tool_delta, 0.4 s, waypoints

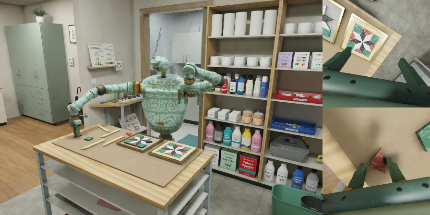R -661 644 1632, 0 100 0, 71 0 -71, 48. L 176 337 1397, 0 100 0, 96 -1 -28, 110. Base. Camera 1555, 0 26 97, 100 0 0

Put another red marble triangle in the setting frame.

R500501500500500499477 L500500500501500500500 B500500500
